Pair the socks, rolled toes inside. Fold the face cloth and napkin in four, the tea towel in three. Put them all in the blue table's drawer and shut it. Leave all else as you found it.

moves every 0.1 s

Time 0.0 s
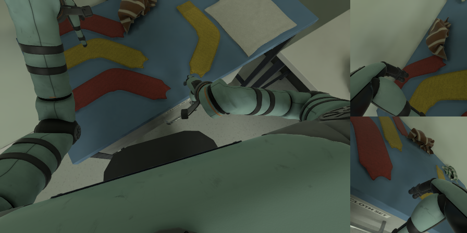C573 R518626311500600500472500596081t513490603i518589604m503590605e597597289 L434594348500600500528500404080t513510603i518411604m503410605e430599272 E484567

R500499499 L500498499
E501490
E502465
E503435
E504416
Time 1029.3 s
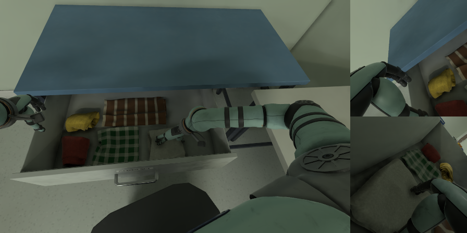C560 R509662314500600500401500489081t512487602i517593603m504599602e595585304 L414602307500600500539500408058t512496604i518425606m504425605e373547229 E476550

R499499499i501494502m500493503
Ri501495502m499493503
R500500500m499493502
R499500500i501497501m499494502
Rm499494501
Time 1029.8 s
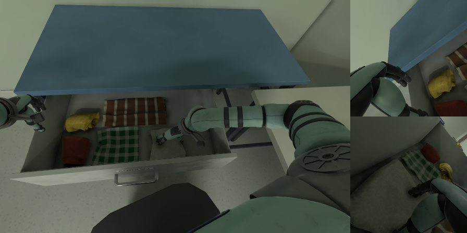C560 R508661314500600500401500489081t513489603i518588605m504592605e594585305 L414602307500600500539500408058t512496604i518425606m504425605e373547229 E476550

R500500499
R500501499m499495501
Ri501500500
R500500499i501501500
Rm499496501
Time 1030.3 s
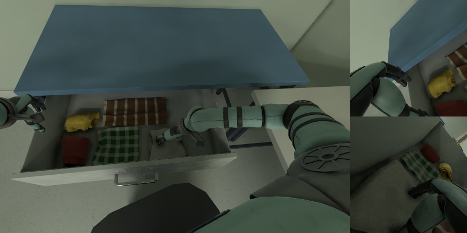C560 R507661314500600500401500489081t513489603i518586605m504589605e594585305 L414602307500600500539500408058t512496604i518425606m504425605e373547229 E476550

R500501500i501502499
R499501500m499496501
Ri501503499
hold
R500501499t501501500i501505498m499498501
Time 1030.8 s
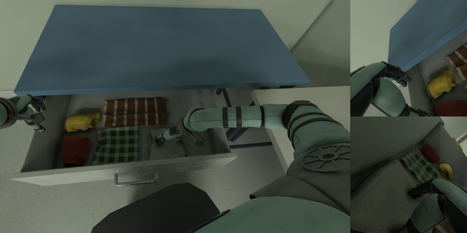C560 R507661314500600500401499489081t513489603i518587605m504588605e594585305 L413602307500600500539500408058t512496604i518425606m504425605e373547230 E476550

Ri500504498
R499501500m499499501
Ri501505498
Rm499500500
R500501499i501506498
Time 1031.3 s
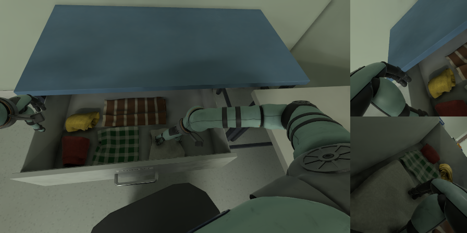C560 R506661314499600500401499489081t513490603i518587605m503587606e593586305 L413602307500600500539500408058t512496604i518425606m504425605e373547230 E476550

R499502499t499501500m499500500
Rm499500500
R499501499
hold
Rt500501500
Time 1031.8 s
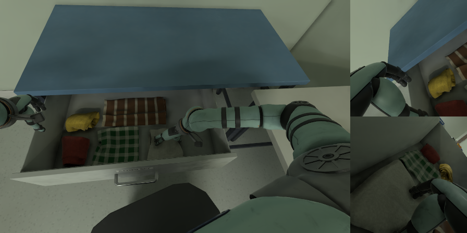C560 R506662314499600500401499489081t513491603i518591603m503589605e593586305 L413602307500600500539500408058t512496604i518425606m504425605e373547230 E476550

R499501499t500502500i500501500
Ri500499500m500500501
Rt501503500
hold
hold
Ri500498501
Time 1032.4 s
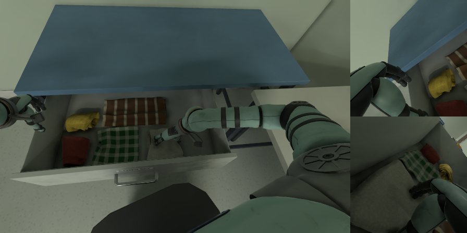C560 R505662314499600500401499489081t513494603i518591603m503589605e593586305 L413602307500600500539500408058t512496604i518425606m504425605e373547230 E476550

hold
Ri500497501
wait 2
R501501499500500499500i500497500
Ri500496501
Ri500495501m501501500
Ri500494502
Ri500493502
Ri500493502
Ri500493502
Ri500493502
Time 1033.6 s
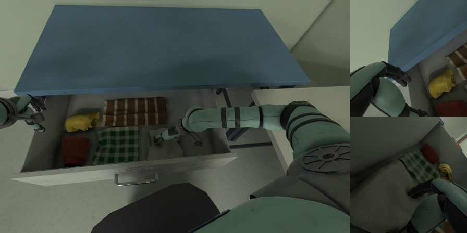C560 R505662314499600500401499489079t514494603i518584605m504589605e593586305 L414602307500600500539500408058t512496604i518425606m504425605e373547230 E476550

R501500499i500493501
R501497499i500493501
R501493499t499498501m500501500
R501487499t499496501
R500482499i500497501
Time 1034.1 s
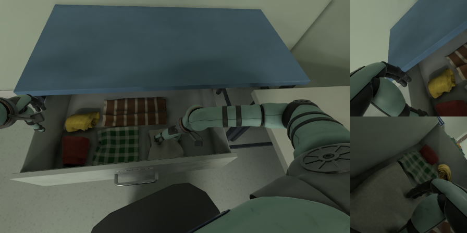C560 R506658314500600500401500489079t513492604i518577607m504589605e594585305 L414602307500600500539500408058t512496604i518425606m504425605e373547229 E476550

R500481499t500498500i500506500
R501480499i500511498
R502480500i500510498m500499500
R502480500500501499500i500506498
R503481501500501498500
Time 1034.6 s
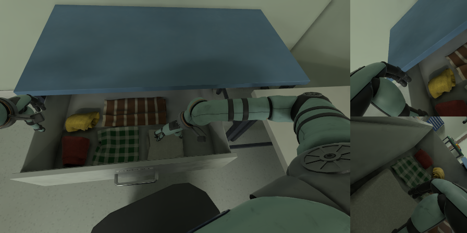C560 R506648314501600500401501490081t513490603i518587605m504589605e596579307 L414602307500600500539500408058t512496604i518425606m504425605e373547229 E476550

R504481501500501498500
R505481501500502497500
R506481501500502497500
R506481502500502497500
R506482503500502497500
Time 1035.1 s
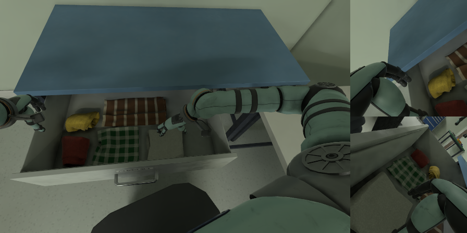C560 R509638315506600500400506493081t513490603i518585605m504589605e599572310 L414602307500600500539500408058t512496604i518425606m504425605e373547229 E476550

R506483502500502497500
R505485501500502497500
R504488501
R503492500500500499500
hold
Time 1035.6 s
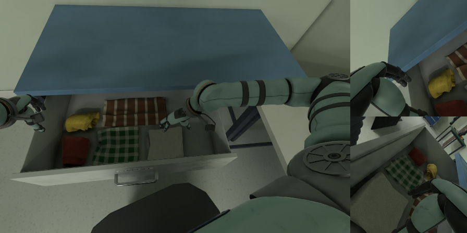C560 R512631316510599500401510496081t513490603i518585605m504589605e600566311 L414602307500600500539500408058t512496604i518425606m504425605e373547229 E476550

hold
hold
hold
R500497500 L498499494502501501500t500497500i500501500m499502500
R500495500 L496500489503503501500t500494500i500504500m499505500
R501493499 L494501482505504502500
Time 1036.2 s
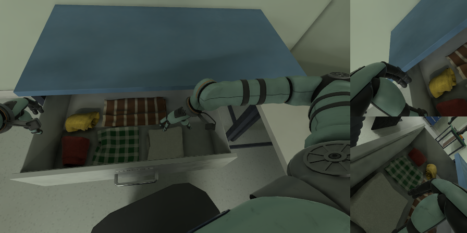C560 R512630316510599500401510496081t513490603i518585605m504589605e600566311 L412603303499600503537504407052t512492604i518427606m503428605e372547226 E476550

R501491498500501500500 L492502476507505503500t500495500i500504500m500505500
R501489498500501501500 L491503473508507503500t500495500i500504500m500505500
R502488499 L491504472509507502500i500504500m500505500
R502488500 L492506472510507502500t500496500i500505500m500505500
R502488500500501501500 L493507472510507503500t500496500i500505500m500505500
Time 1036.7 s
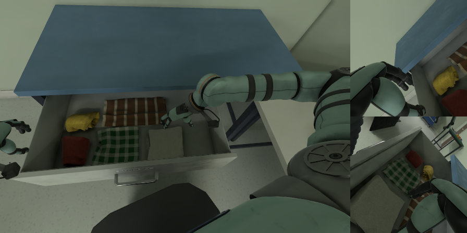C560 R512625316509600500400509497081t513490603i518585605m504589605e602562311 L407606290495598521524522405039t513486604i518434606m503435605e370544206 E476550

R503487499 L495508472510507503500t500496500i500505500m500505500
R504487500500501501500 L496509472511507502500t500496500i500506500m500505500
R504486500500502501500 L497510472511507502500t500496500i500506500m500505500
R504485500500502501500 L499511472512507502500t500496500i500506500m500505500
R504485500500501501500 L501512473512507502500t500496500i500506500m500505500
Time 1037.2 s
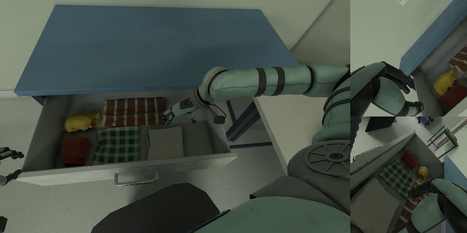C560 R514618317507600500400507500081t513490603i518585605m504589605e605556310 L406612275495591542510542410025t513481604i518442606m503443605e373539189 E476550

R505486500500502501500 L503512473512507501500t500496500i500506500m500505500
R507486501500503501500 L505513474513507501500t500496500i500506500m500505500
R508485502500503501500 L506515476513506501500t500496500i500506500m500505500
R508485502500503502500 L506517478512506500500t500496500i500506500m500505500
R508485503500503502500 L507519481512506500500t500496500i500506500m500506500e502524494
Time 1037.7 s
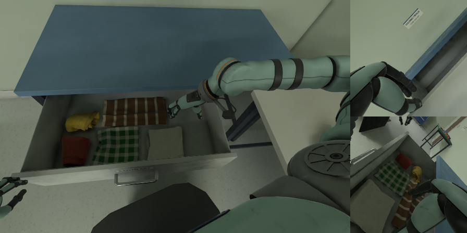C560 R517611318505600500400505505081t513490603i518585605m504589605e609548308 L408619263500580560501560420013t513476605i518450606m503450605e374545181 E476550

R507486502500502502500 L508523488511504500500t500495500i500507500m500506500
R506487502500502502500 L508525495509503500500t500495500i500506500m500506500
R506489502500502501500 L507526500507503500500t500495500i500505499m500505500
R505490502500502501500 L507526503505502500500t500495500
R504492502500502502500 L507524506504501500500t500495500
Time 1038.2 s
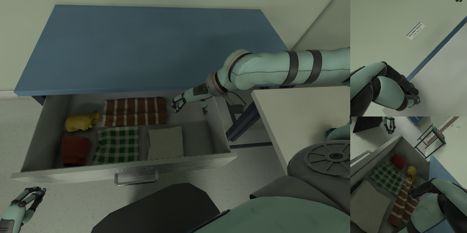C560 R521604320501600500400501509081t513490603i518585605m504589605e612541304 L413635262504568573496573432000t513468605i518458605m503458606e377564180 E476550

R503494502 L506521507503501500500t500495500
R502495501 L505516506t500496499i500502499m500501499
L503510505t501490496i499507497m501503498
R501498499
L501500500t500496499i499503499m500501500
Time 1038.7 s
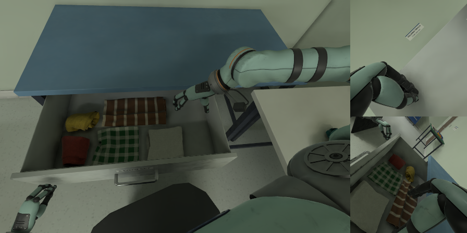C560 R521603320501600500400501510081t513490603i518585605m504589605e613539303 L414641265505567574496574433000t512465604i518458605m504459605e380573182 E476550

hold
Lt501497499i500503499
hold
L500498501
L500498502
L500499503t500497499
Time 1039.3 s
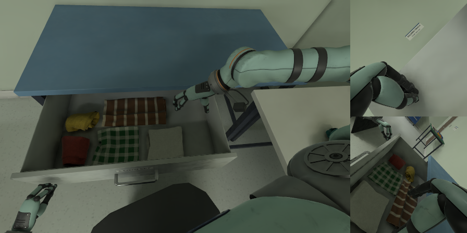C560 R521603320501600500400501510081t513490603i518585605m504589605e613539303 L414641265505567574496574433000t513466604i518458605m503459605e380573182 E476550

L499499504
L499499505
L500498506
L500498506
L500498506
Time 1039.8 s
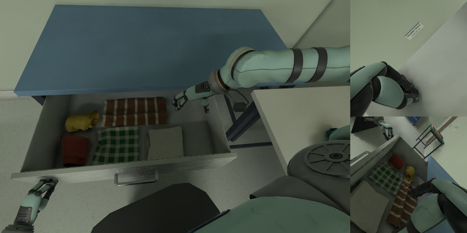C560 R521603320501600500400501510081t513490603i518585605m504589605e613539303 L414642269505567574496574433000t512466604i518458605m503460605e380574183 E476550

L499499506
L499499506m500499500
L500499505
L500499504t501496499
hold
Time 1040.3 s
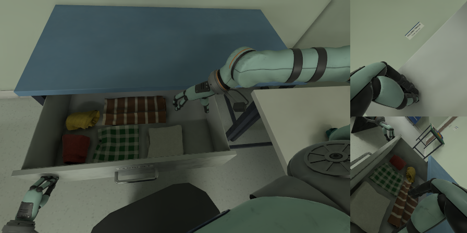C560 R521603320501600500400501510081t513490603i518585605m504589605e613539303 L414642271505567574496574433000t513466604i518458605m504461604e380575185 E476550

hold
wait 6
L500499503
L500499505e499500507
L499499508
L499499510
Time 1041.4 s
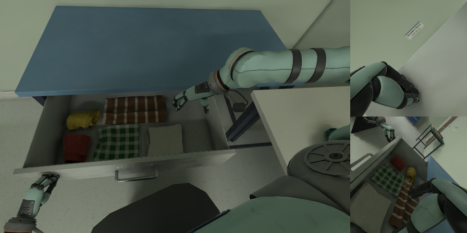C560 R521603320501600500400501510081t513490603i518585605m504589605e613540304 L413642273505567574496574433000t513466604i518458605m504462604e379576187 E476550

L499499513
L498499516
L498499517
L499499517
L499499517
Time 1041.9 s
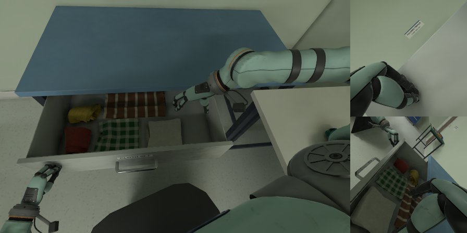C560 R521603320501600500400501510081t513490603i518585605m504589605e613540304 L412642281505567574496574433000t513466604i518458605m504462604e379578191 E476550

L498498517
L498498518
L498498518
L498498517
L498498517
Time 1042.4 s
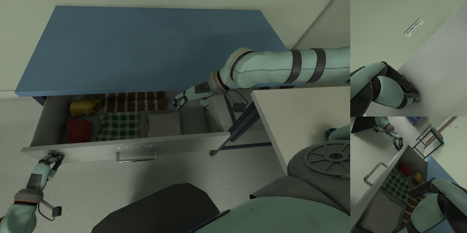C560 R521603320501600500400501510081t513490603i518585605m504589605e613540303 L411642290505567574496574433000t513466604i518458605m504462603e380581196 E476550

L498498517
L498499517
L499498518
L498498517
L498498517
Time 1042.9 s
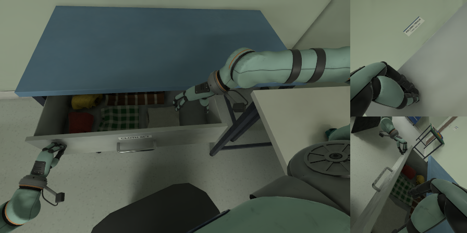C560 R521603320501600500400501510081t513490603i518585605m504589605e613540303 L410642300505567574496574433000t513466605i518458605m504462603e381583202 E476550

L498498517e500503515
L499498518e500502516
L499498518
R500499500500500501500 L498498517
R501499499 L498498517
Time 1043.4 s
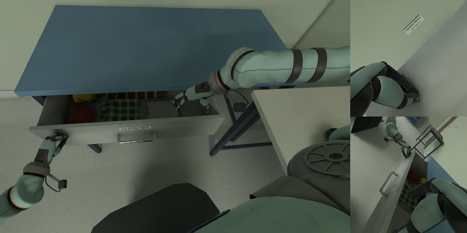C560 R521603320500600500400500510081t513490603i518585605m504589605e613540303 L410642308505567574496574433000t513466605i518458605m504462603e381584209 E476550

L499498517
L499498517
L498499518
L498498518
R500499500 L499498517
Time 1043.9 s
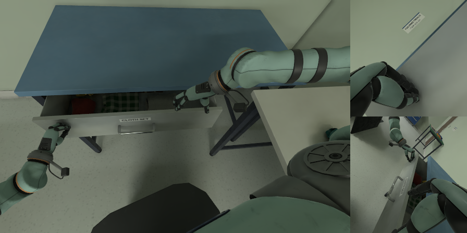C560 R521603320500600500400500510081t513490603i518585605m504589605e613539303 L408642318505567574496574433000t513466605i518458605m504462603e383586215 E476550

L499498517
L498498517
L498499517
L499498517
L499498517t500497498
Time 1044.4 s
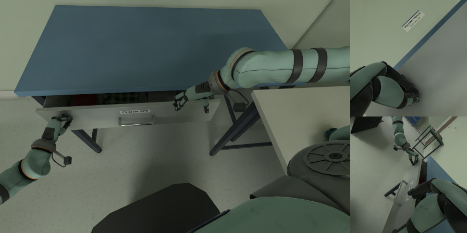C560 R521603320500600500400500510081t513490603i518585605m504589605e613539303 L407642326505567574496574433000t513466605i518458605m504462603e385588222 E476550

L498498517
L498499517
L498499516t500496499
L499498515
L499498514
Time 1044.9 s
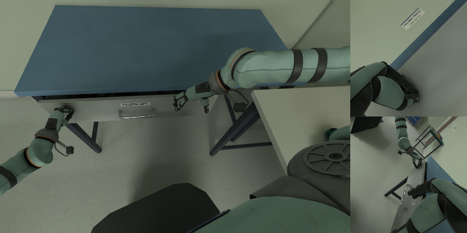C560 R521603320500600500400500510081t513490603i518585605m504589605e613539303 L406642335505567574495574433000t513467604i518458605m504462603e388588230 E476550

L499498511
L499498508
L500498505
hold
L500498501
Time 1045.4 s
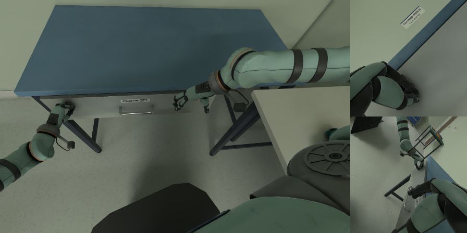C560 R521603320500600500400500510081t513490603i518585605m504589605e613539303 L406642340505567574496574433000t513466604i518458605m504462603e390588233 E476550

hold
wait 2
L500498501
L500498503
L500498504
L500499504
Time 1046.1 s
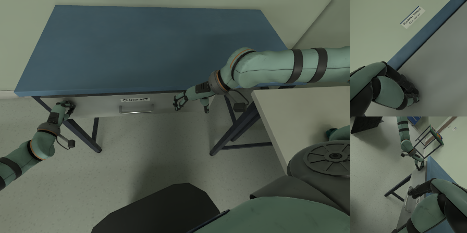C560 R521603320500600500400500510081t513490603i518585605m504589605e613539303 L406642341505567574496574433000t513466604i518458605m504463603e390588234 E476550

L500498504
L500498504
L499498504
L499499504
L500499504
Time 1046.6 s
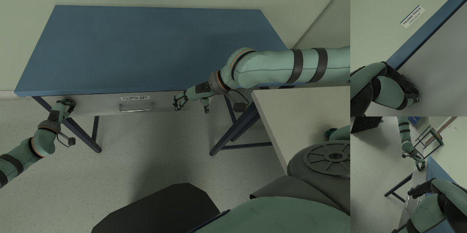C560 R521603320500600500400500510081t513490603i518585605m504589605e613539303 L405642344505567574496574433000t513466604i518458605m504462603e391588236 E476550

L500498504
L499498503
L499498502e504503501
Le504505499
L500498500
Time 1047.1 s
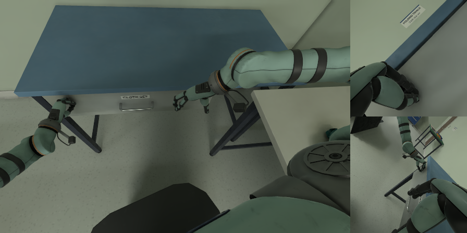C560 R521603320500600500400500510081t513490603i518585605m504589605e613539303 L405642345505567574495574433000t513466604i518458605m504462603e393589237 E476550

hold
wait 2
L500499501
hold
L500498501
L500498502
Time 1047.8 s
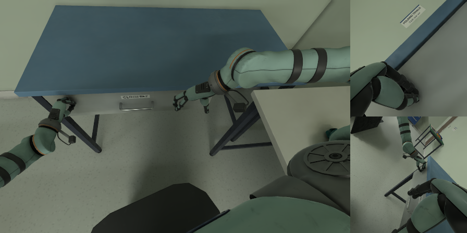C560 R521603320500600500400500510081t513490603i518585605m504589605e613539303 L405642345505567574495574433000t513466604i518458605m504463603e393589237 E476550

hold
L500499502
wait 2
L500499499500500500500t500501500i500497501m499491504
L500499496t499518503i502479504m499477507
L501498491t499537501i503460501m498454504
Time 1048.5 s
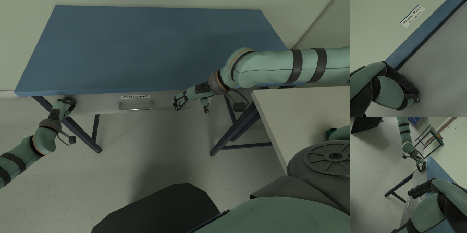C560 R521603320500600500400500510081t513490603i518585605m504589605e613540303 L405642345504567574496574433000t513467604i518457606m504462603e393590237 E476550

L502496487499500500500t500541498i501460500m498452502
L502494486t501528496i500463496m500457497
L503494487i499465491m502466495
L503495487499500500500i497474490m502472493
L502496485i498490495m502479493
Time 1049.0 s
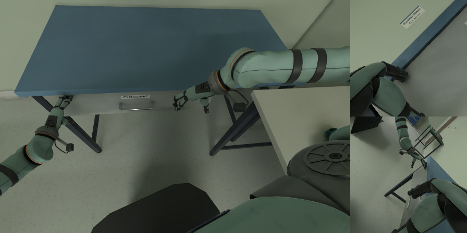C560 R521603320500600500400500510081t513490603i518585605m504589605e613540303 L406641337504568573496573432080t513509604i519408603m504412605e389590228 E476550

L502495483499500500500i499504502
L503494482i501509504m500499500
L502494482498500500500m499510504
L502494484m499513505
L502493484498500500500e492492490
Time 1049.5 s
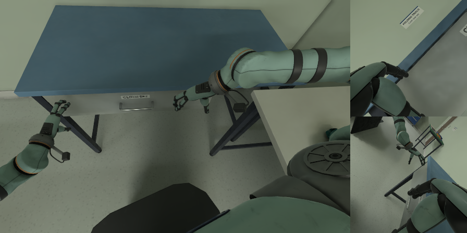C560 R521603320500600500400500510081t513490603i518585605m504589605e613539303 L407639328504570571496571430080t513511603i518410604m504403603e385588219 E476550

L501492484497500500500m499505502
L501491485497500500500
L501490485497500500500
L502490485496499500500
L502490486496499500500
